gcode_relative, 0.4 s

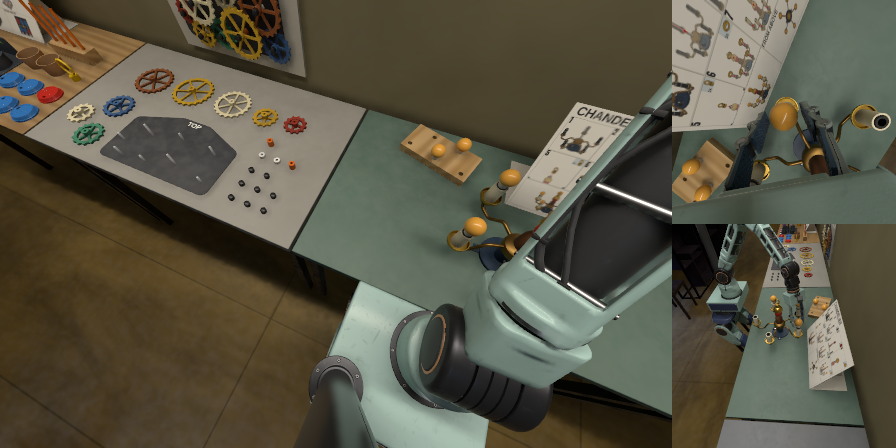R 503 -263 189, 15 -18 -97, -78 -63 0, 57. Base. Camera -24 161 683, 40 18 -90, 42 -91 0

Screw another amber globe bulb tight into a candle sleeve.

G91 G1 X1.7 Y-0.1 Z0.9 A5.9 B4.6 C0.2 S56.5
